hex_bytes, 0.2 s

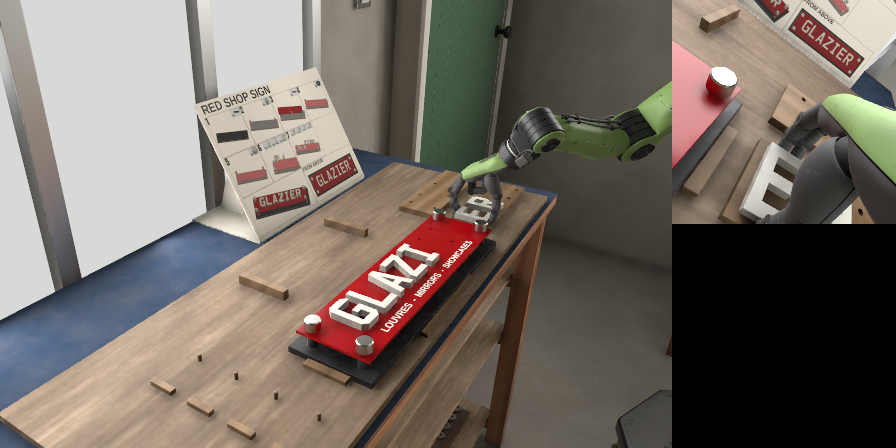R 299 539 1125, 0 100 0, -84 0 55, 64, tips 15 7 125, 24 86 125, 7 87 125, -10 40 61. Base. Camera 579, 0 45 89, 100 -1 0

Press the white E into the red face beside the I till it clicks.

7FB7FC7FB8008008007BE7F37CE80D8018118008018118068008077F4800800800
